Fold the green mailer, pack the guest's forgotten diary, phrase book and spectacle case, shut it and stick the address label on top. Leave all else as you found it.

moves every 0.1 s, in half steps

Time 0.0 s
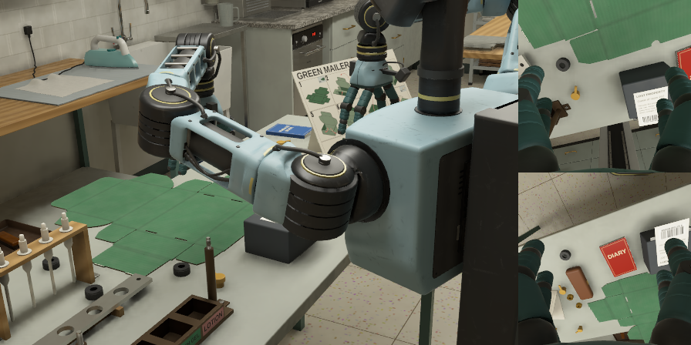C521 R552596582499600499424499435112t519434631i519566631m481566631r481434631e628535576 L466608571500600500576500565112t519566631i519434631m481434631r481566631e461566496

R500498498 L500498498
R500494498 L500494496
R500484496e498486502 L500484496e502486502
R500470496e498470502 L500470496e500472502
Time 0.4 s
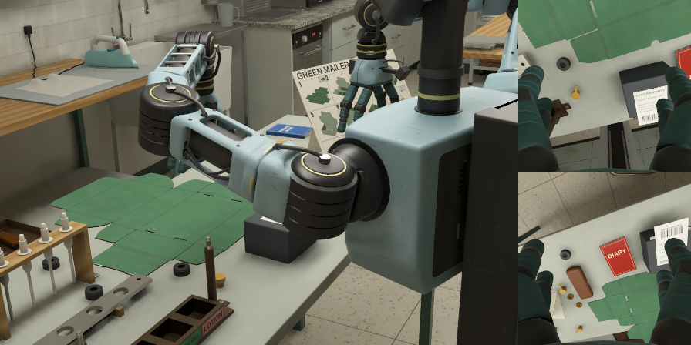C521 R552594582499600499424499435112t519434631i519566631m481566631r481434631e628535576 L466607571500600500576500565112t519566631i519434631m481434631r481566631e461565496

R500454496e498454502 L500454496e502456502
R500442496e496446500 L500442496e504448502
R500436498e496444498 L500436498e503444504
R500438498e498446498 L500440498e503446504
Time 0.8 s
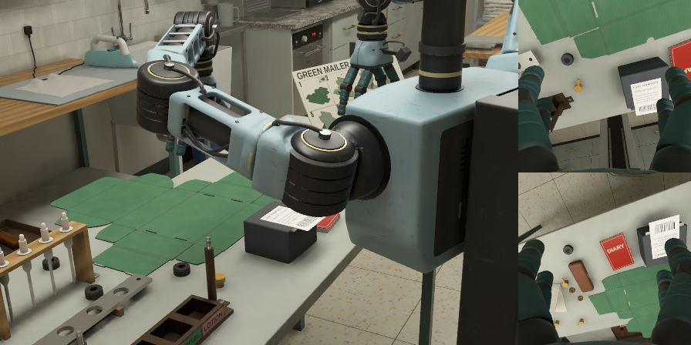C521 R552585582499600499424499435112t519434631i519566631m481566631r481434631e628526576 L466597571500600500576500565112t519566631i519434631m481434631r481566631e461556496

R502448498e498448500 L500448498e502450502
R500448498e498448502 L500448498e502450502
R500448498e498448502 L500448496e500450502
R500448496e496448501 L500448496e500450502
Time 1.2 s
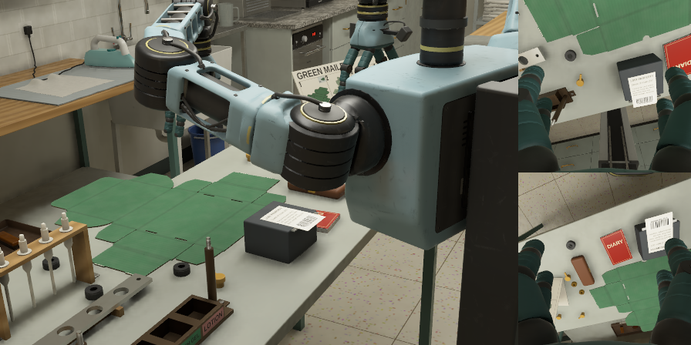C521 R552575582499600499424499435112t519434631i519566631m481566631r481434631e628517576 L466588571500600500576500565112t519566631i519434631m481434631r481566631e461547496

R500448496e498448502 L502450496e502450502
R500448496e498448502 L500448498e502450502
R500448498e498448502 L500448498e502450502
R500450498e498448502 L500450496e500450502
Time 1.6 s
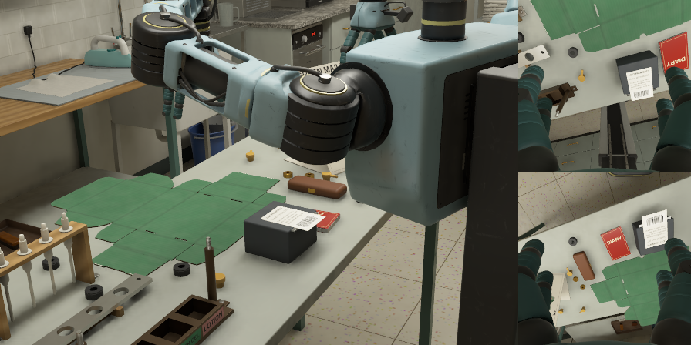C521 R552567582499600499424499435112t519434631i519566631m481566631r481434631e628508576 L466579571500600500576500565112t519566631i519434631m481434631r481566631e461538496

R500458498e498450504 L500458496e500454500
R500472496e498462504 L500472496e498466502
hold
hold
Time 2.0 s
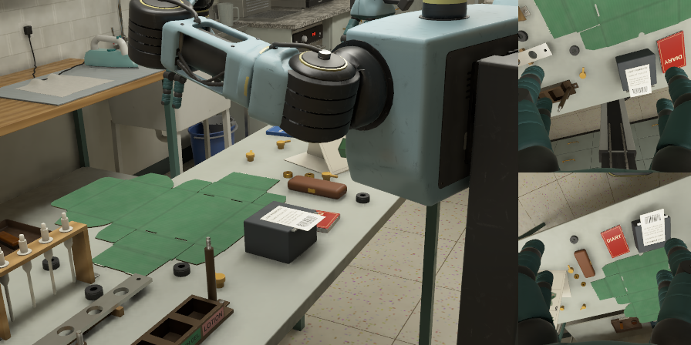C521 R552562582499600499424499435112t519434631i519566631m481566631r481434631e628501576 L466575571500600500576500565112t519566631i519434631m481434631r481566631e461532496

hold
hold
hold
Rt500504500i500496500m500496500r500504500 L497512496502472496500t500495500i500505500m500505500r500495500
Rt500505500i500495500m500495500r500505500 L488526497503442492500
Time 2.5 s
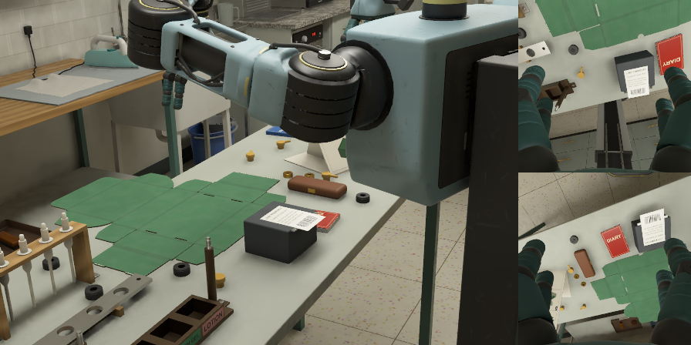C521 R552562582499600499424499435112t519436631i519564631m481564631r481436631e628501576 L465576571501600500570499571111t519564631i519436631m481436631r481564631e461532495

L482538496503420490500t500495500i500505500m500505500r500495500
Rt500504500i500496500m500496500r500504500 L480540496501414488500t500495500i500505500m500505500r500495500
R500498498t500504500i500496500m500496500r500504500 L481542494501414488500t500495500i500505500m500505500r500495500
Rt500505500i500496500m500496500r500504500 L481540492500414488500t500495500i500505500m500505500r500495500
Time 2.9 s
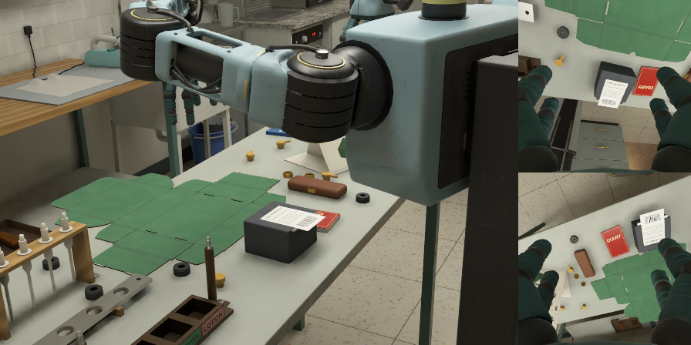C521 R551562582500600499424499435101t519442631i519559631m481559631r481441631e628501576 L462583571507600503526495596099t519557631i519442631m481442631r481558631e458536493

Rt500504500i500496500m500496500r500504500 L481542492500416488500t500496500i500504500m500504500r500496500
Rt500504500i500496500m500496500r500504500 L481540490498416488500t500496500i500504500m500504500r500496500
Rt500504500i500496500m500496500r500504500 L481542490498414488500t500496500i500504500m500504500r500496500
Rt500504500i500496500m500496500r500504500 L481540490496414487500t500496500i500504500m500504500r500496500
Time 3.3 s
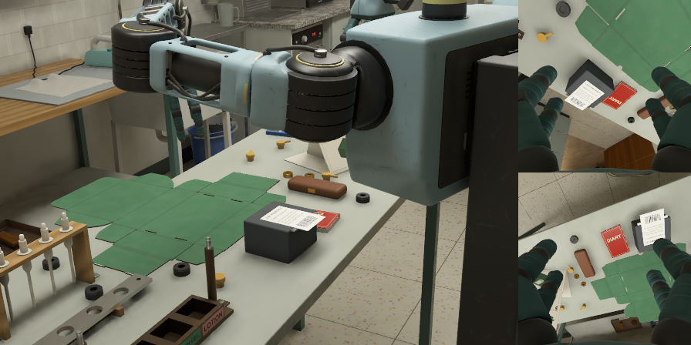C521 R552562582499600499424499435091t519447631i519554632m481554632r481446632e628501576 L459590570512599507474496597089t519552631i519447631m481447631r481553631e455540490

Rt500504500i500496500m500496500r500504500 L481542488494414487500t500496500i500504500m500504500r500496500
Rt500504500i500496500m500496500r500504500 L481540488494416487500t500496500i500504500m500504500r500496500
Rt500504500i500496500m500496500r500504500 L482540486494416487500t500495500i500504500m500504500r500496500
Rt500504500i500496500m500496500r500504500 L482540486492416485500t500495500i500504500m500504500r500496500
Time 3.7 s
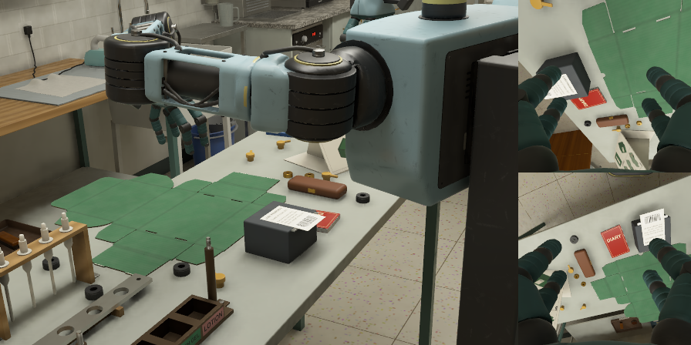C521 R552562582499600499424499435082t519452631i519550631m481550631r481450631e628501576 L455598568516598510430504571080t519547631i519451631m481451631r481549631e453543487

Rt500504500i500496500m500496500r500504500 L480542483492414485500t500495500i500504500m500504500r500496500
Rt500504500i500496500m500496500r500504500 L480542483490414485500t500495500i500504500m500504500r500496500e492514483
Rt500504500i500496500m500496500r500504500 L480542481490416487500t500495500i500504500m500504500r500495500e492508485
Rt500504500i500496500m500496500r500504500 L480540481490416485500t500495500i500504500m500504500e492508483
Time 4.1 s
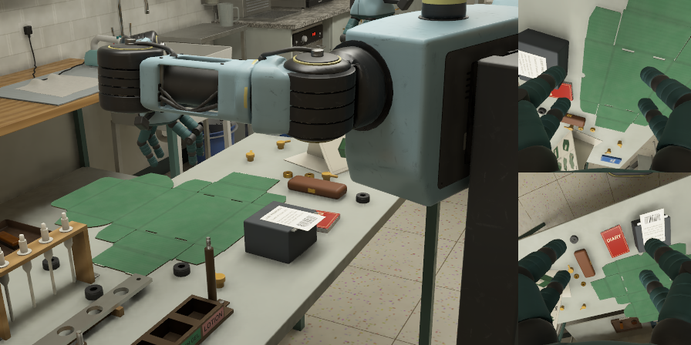C521 R551562582499600499424499435073t519456631i519546631m481546631r481454631e628501576 L452605566519597513405515527070t519541631i519455631m481455631r481545631e451546483

Rt500504500i500496500m500496500r500504500 L480540479490416485500t500495500i500505500m500505500r500495500e490516481
Rt500505500i500496500m500496500r500504500 L480540479488416484500t500495500r500495500
Rt500505500i500496500m500496500r500504500 L481540477488416484500t500495500i500505500m500505500r500495500
Rt500505500i500496500m500496500r500504500 L481540477488416484500t500495500i500505500m500505500r500495500
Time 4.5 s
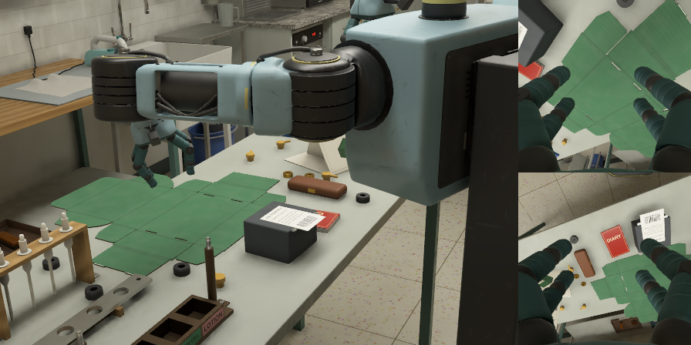C521 R552562582499600499424499435064t519462631i519542631m481542631r481458631e628501576 L448612563520597516406524476059t519535631i519460631m481460631r481540631e450548479

Rt500505500i500496500m500496500r500504500 L481540475488416484500t500495500i500505500m500505500r500495500
Rt500505500i500496500m500496500r500504500 L481538475488422484500t500495500i500505500m500505500r500495500
Rt500505500i500496500m500496500r500504500 L488526482491444489500t500495500i500505500m500505500r500495500
Rt500505500i500495500m500495500r500505500 Lt500495500i500505500m500505500r500495500
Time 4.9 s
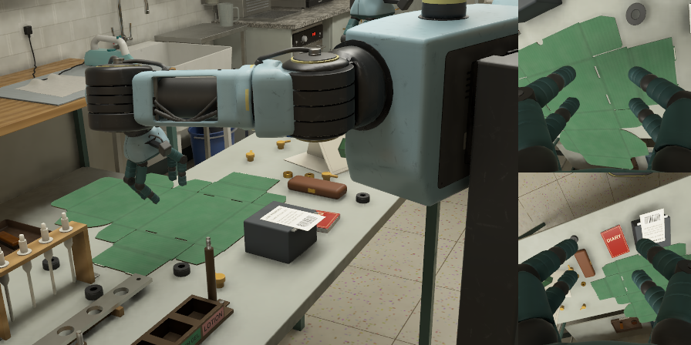C521 R551562582500600499424499435054t519467631i519537631m481537631r481463631e628501576 L445619560521596519426528439048t519530631i519465631m481465631r481534631e448551475

Rt500505500i500495500m500495500r500505500 L500504496t500495500i500505500m500505500r500495500
Rt500505500i500495500m500495500r500505500 Lt500495500i500505500m500505500r500495500
Rt500505500i500495500m500495500r500505500 Lt500495500i500505500m500505500r500495500
Rt500505500i500495500m500495500r500505500 Lt500494500i500505500m500505500r500495500
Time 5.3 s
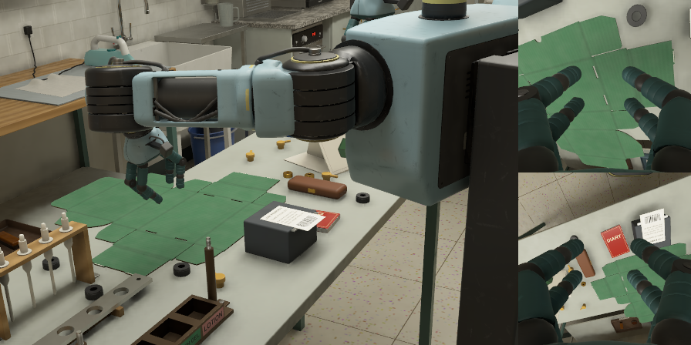C521 R552562582500600499424499435043t519473631i519532631m481532631r481468631e628501576 L445619559521596519427528437037t519524631i519470631m481471631r481529631e448551475

Rt500506500i500495500m500495500r500505500 Lt500494500i500506500m500506500r500495500
R502498496t500506500i500494500m500494500r500506500 L502496496t500494500i500506500m500506500r500494500
R503498494t500506500i500494500m500494500r500506500 Lt500494500i500506500m500506500r500494500
Rt500506500i500494500m500494500r500506500 Lt500494500i500506500m500506500r500494500
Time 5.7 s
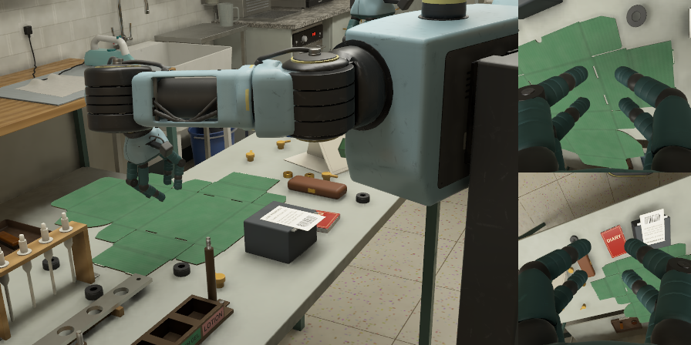C521 R552562581500600499424499435029t519480631i519526632m481526632r481474632e628501576 L445619559521596519427528437023t519516631i519477631m481477631r481523631e448551475

Rt500506500i500494500m500494500r500506500 Lt500494500i500506500m500506500r500494500
Rt500506500i500494500m500494500r500506500 Lt500495500i500506500m500506500r500494500
Rt500506500i500494500m500494500r500506500 Li500506500m500506500r500494500
Rt500505500i500494500m500494500r500506500 Li500506500m500506500r500494500
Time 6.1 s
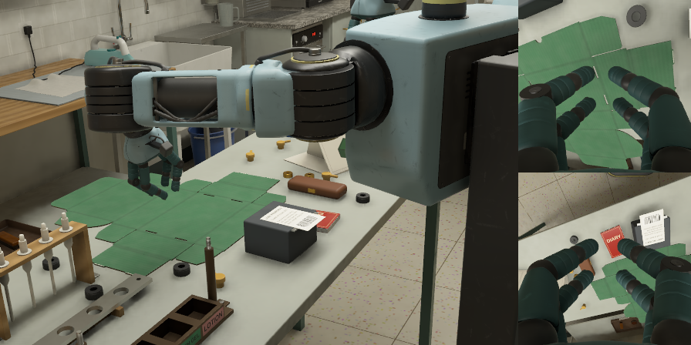C521 R552562581500600499424499435016t519488631i519519632m481519632r481481632e628501576 L445619559521596519427528437011t519511631i519484631m481484631r481516631e448551475

Ri500494500m500494500r500506500 Li500506500m500506500r500494500
Ri500494500m500494500r500506500 Li500506500m500506500r500495500
Ri500494500m500494500r500506500 Lt500495498i500507497m500507497r500493497
Rt500502499i500496499m500496499r500504499 Lt500499500i500502500m500502500r500498500
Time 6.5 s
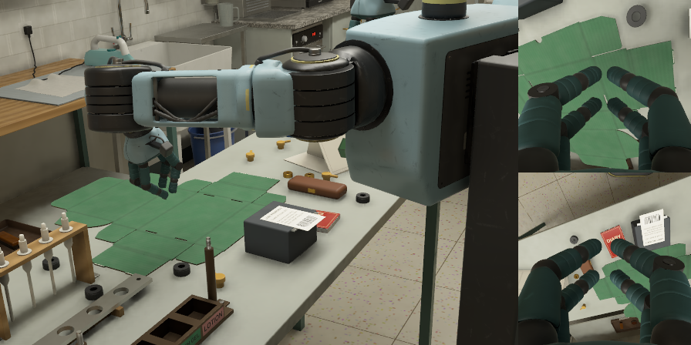C521 R552562581500600499424499435007t519490631i519513632m481513632r481487632e628501576 L445619559521596519427528437002t519508631i519490630m481490630r481510630e448551475

R500498498496498503500t500506497i500491496m500491496r500509496
R496498498491494511500t500500499i500498500m500498500r500502500e510508501 Lt500502501i500499501m500499501
R493496495481490520500t500498501e522514503
R486492496474486531500e532522502
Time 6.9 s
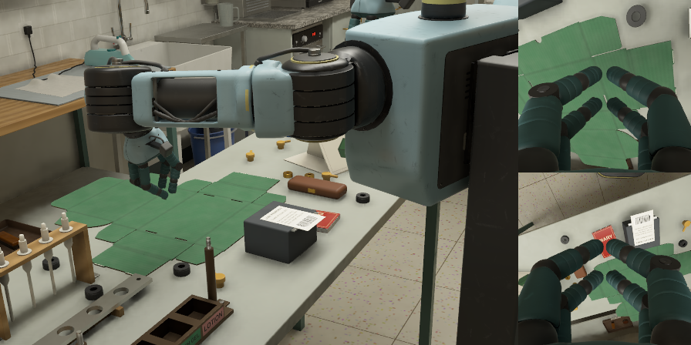C521 R550562581492599492427489432003t519491631i519510631m481510631r481490631e630502576 L445619559521596519427528437004t519509631i519490631m481490631r481510631e448551475

R478484497468482544500e540532505
R469474502465480558500e548542506
R461462509465480574500e554552507
R455448521467482589500e557564509
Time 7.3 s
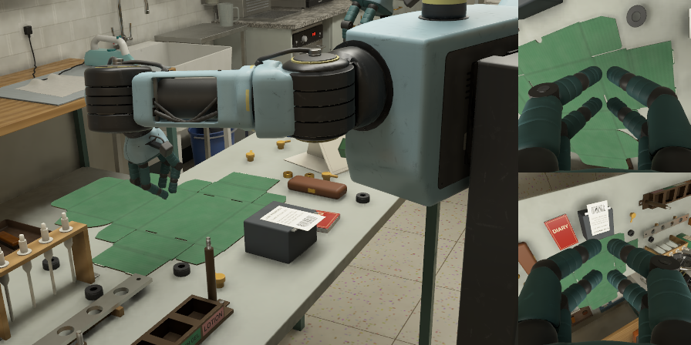C521 R544557581460586469447451431005t519490631i519510631m481510631r481490631e638509577 L445619559521596519427528437004t519510631i519490631m481490631r481510631e448551475

R453432540473486603500e557576509
R454420563482496615500e555588511
R461416590491510620500e549600512
R471422619497526621500e540612515
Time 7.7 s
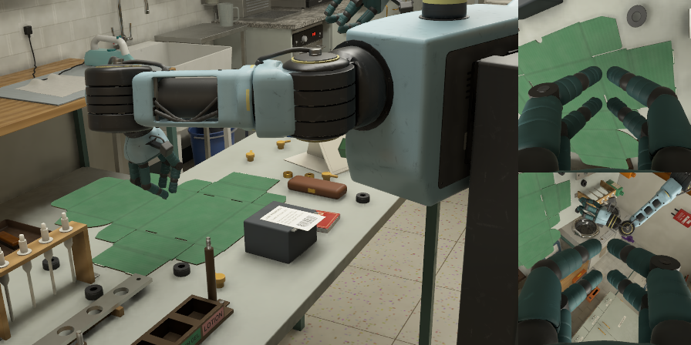C521 R535542593416539462493423437005t519490631i519510631m481510631r481490631e648523578 L445619559521596519427528437004t519510631i519490631m481490631r481510631e448551475

R482442645504544613500e526624519
R488476664506560599500e511630522
R487520670504572577500e495634526
R475574666498580550500e472636527
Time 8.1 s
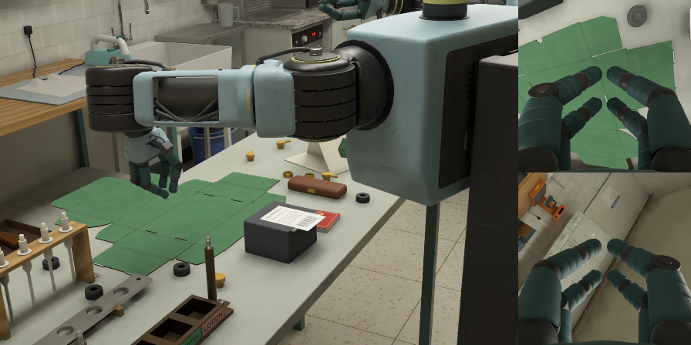C521 R532538622401486495514427433005t519490631i519510631m481510631r481490631e651545582 L445619559521596519427528437004t519510631i519490631m481490631r481510631e448551475

R452634655481582520500e450636530
R423690630453576486500e427626533
R401726580423556456500e409608535
R393738519407532436500e401582534
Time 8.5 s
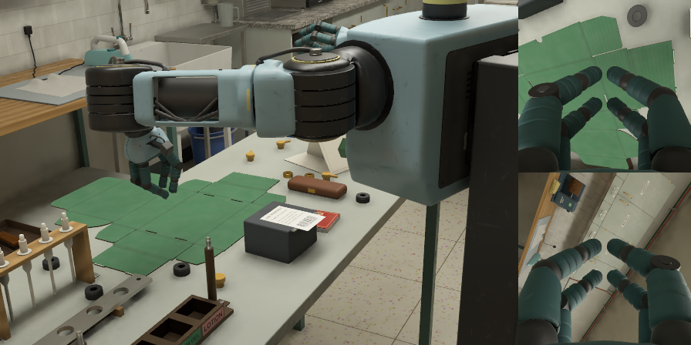C521 R519570645407500538483411457004t519490631i519510631m481510631r481490631e640566587 L445619560521596519427528437004t519510631i519490631m481490631r481510631e448551475

R402726464413506419500e397552535
R431694441437486405500e399518538
R465652441466466401500e404484540
R500610454488452404500e412462539
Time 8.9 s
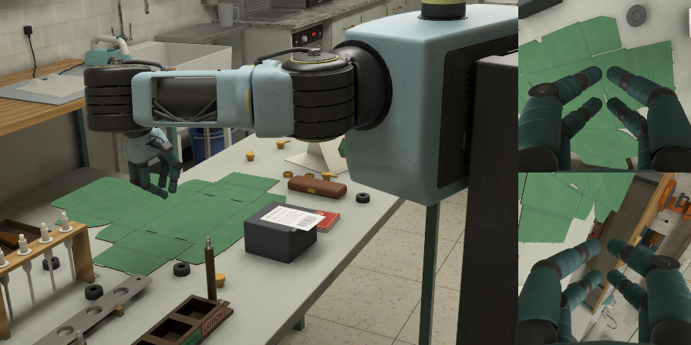C521 R507605636421558520438423482004t519490631i519510631m481510631r481490631e624572594 L445619559521596519427528437004t519510631i519490631m481490631r481510631e448551475

R523572463497444413500e421450534
R538540468498442423500e428444529
R546512471496444433500e435440524
R551492478495448443500e441444519
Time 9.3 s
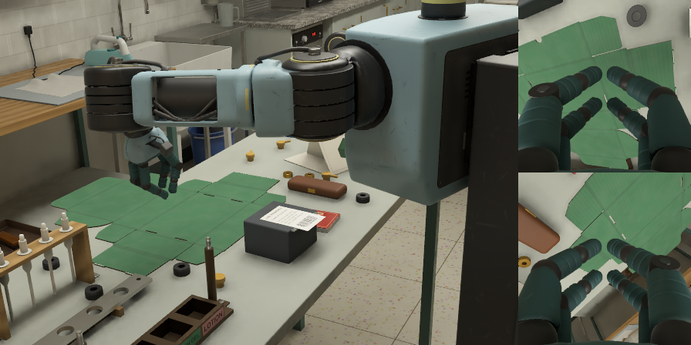C521 R514613630452588497421455458004t519490631i519510631m481510631r481490631e612562599 L445619559521596519427528437004t519510631i519490631m481490631r481510631e448551475

R550478484494452453500e452446512
R546472488493460463500e459450509
R539470491494468471500e465460506
R531472494495476479500e473472503
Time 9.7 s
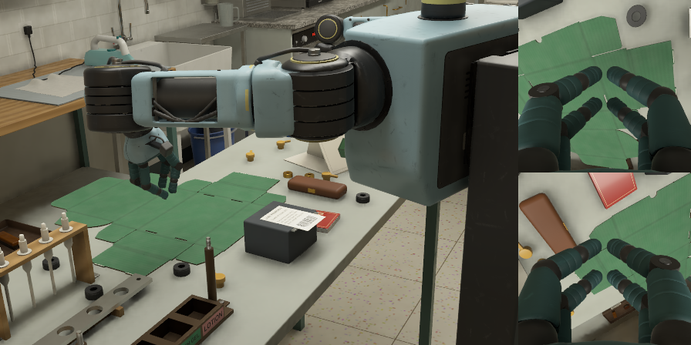C521 R522608628474595485425470441004t519490631i519510631m481510631r481490631e606554601 L445619559521596519427528437004t519510631i519490631m481490631r481510631e448551475

R523480497496484487500e477480503
R512488498497492494500
hold
hold
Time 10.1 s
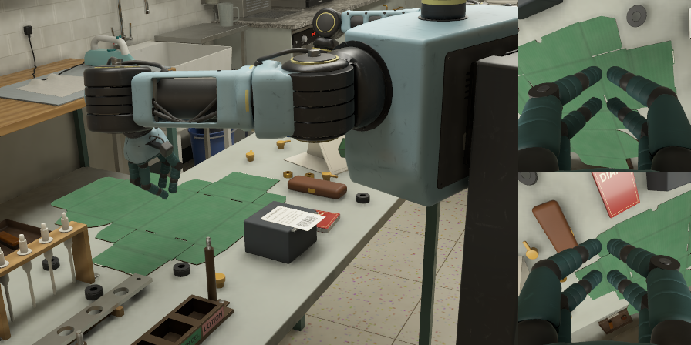C521 R524606628479596482427472437004t519490631i519510631m481510631r481490631e604551601 L445619559521596519427528437004t519510631i519490631m481490631r481510631e448551475

hold
hold
B505497504
B513492510
B522487517
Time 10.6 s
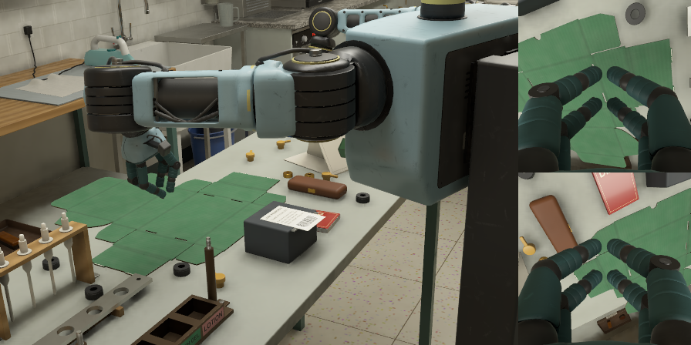C521 R521606630479596482428472436004t519490631i519510631m481510631r481490631e602551604 L443618560521596520428528436004t519510631i519490631m481490631r481510631e448551476

L499502506498500500500 B530482524
B538478529
B544475534
B548473537
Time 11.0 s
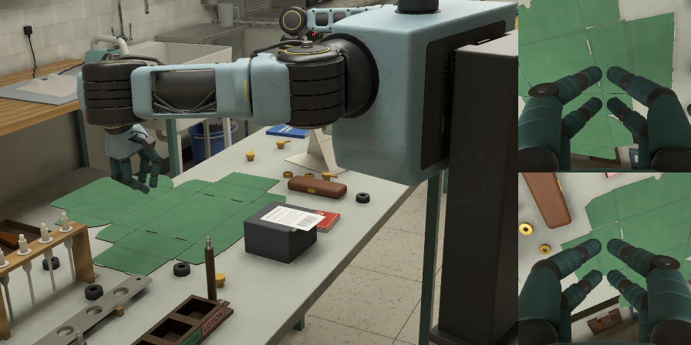C521 R504607645481596479434472430004t519490631i519510631m481510631r481490631e588551623 L432619568519596520434528430004t519510631i519490631m481490631r481510631e445551483

B551472539
B552471540
B551472539
B549473538
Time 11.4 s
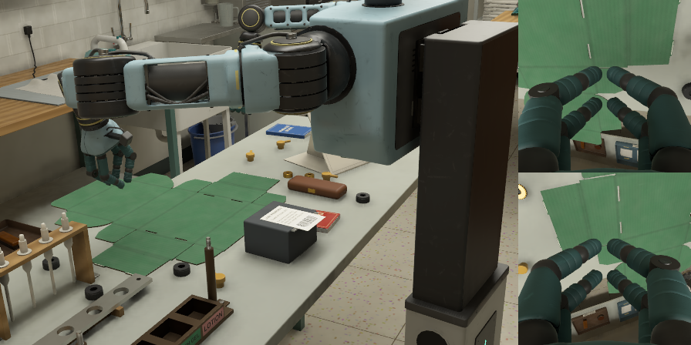C521 R480607660483596477443472423004t519490631i519510631m481510631r481490631e566551648 L418619576516596522443528423004t519510631i519490631m481490631r481510631e440551493

B545475535
B539477531
B533481525
B525485519
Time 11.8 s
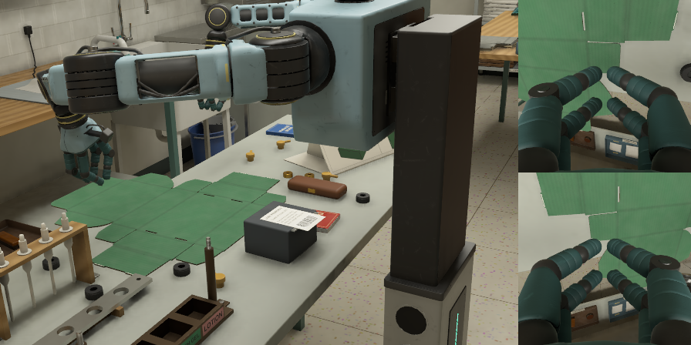C521 R461607670485596476450472418004t519490631i519510631m481510631r481490631e547551667 L406619580515596524450528418004t519510631i519490631m481490631r481510631e435551499

B517490513
B508495507
hold
hold
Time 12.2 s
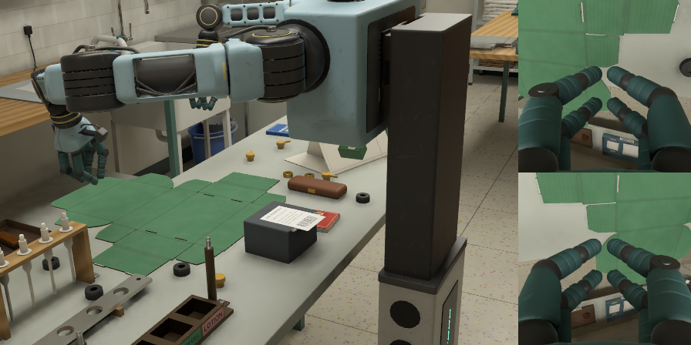C521 R457607671486596476451472417004t519490631i519510631m481510631r481490631e542551671 L404619581514596524451528417004t519510631i519490631m481490631r481510631e434551501

hold
hold
hold
hold
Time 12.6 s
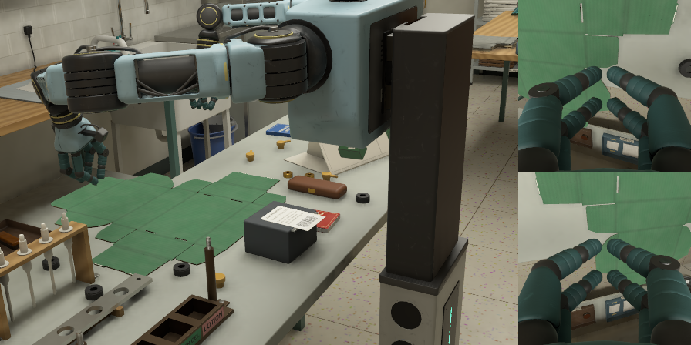C521 R457607671486596476451472417004t519490631i519510631m481510631r481490631e541551671 L404619581514596524451528417004t519510631i519490631m481490631r481510631e434551502

hold
hold
R500540498 L500542500
R498586502 L495586505
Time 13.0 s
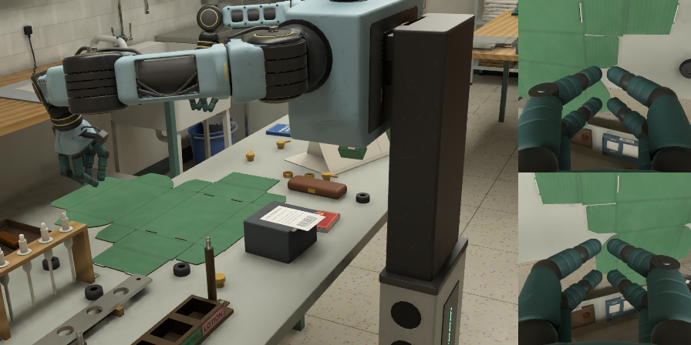C521 R457610671486596476451472417004t519490631i519510631m481510631r481490631e541551671 L404622580514596524451528417004t519510631i519490631m481490631r481510631e434551502

R495622505 L495620509
R493630505502498500500 L497626510
R494628501 L503624508
R497626496e465550475 L507614507
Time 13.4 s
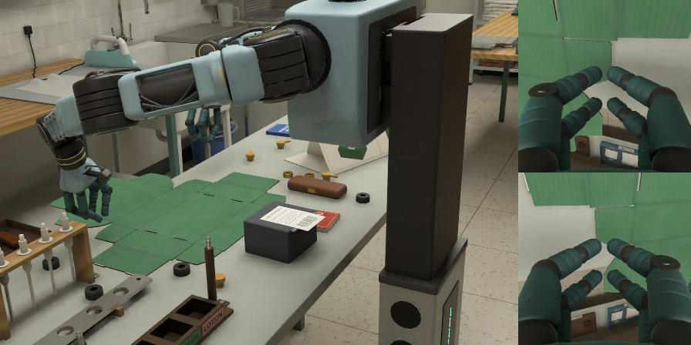C521 R455632672486596476452472417004t519490631i519510631m481510631r481490631e537561669 L403644583515596524451528417004t519510631i519490631m481490631r481510631e436562509

R497622492 L507590505
R497614490 L506564503
R497592490 L504540502
R499566492 L504526500
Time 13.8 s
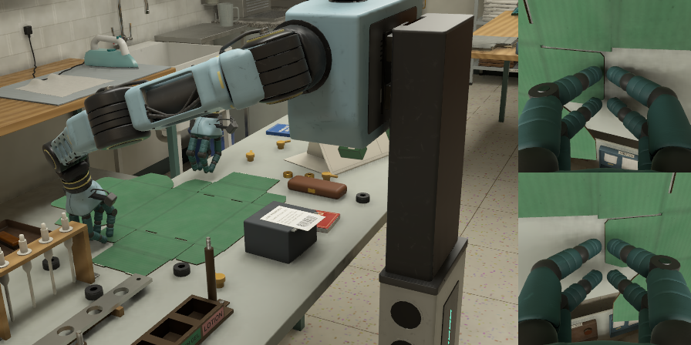C521 R455651670486596476452472417004t519490631i519510631m481510631r481490631e532569664 L404655584514596524451528417004t519510631i519490631m481490631r481510631e438569514

R501542494 L502514498
R503528494 L502508498
R500516496
Lt500502501
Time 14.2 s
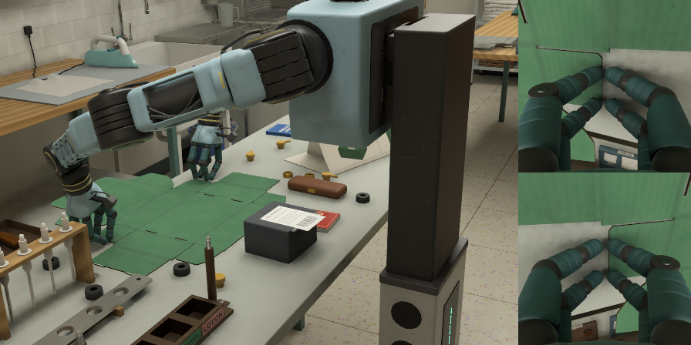C521 R455656670486596476452472417003t519491631i519510631m481510631r481491631e530572661 L404656583514596524451528417002t519508630i519490631m481490631r481508630e439570515

L504506500t500503501
Lr500503501
Lt500504501
Rt500497501r500498501 Lr500504501
R497502492r500497501 L507502505t500504502
R494498485 L511498509t500504502r500504502
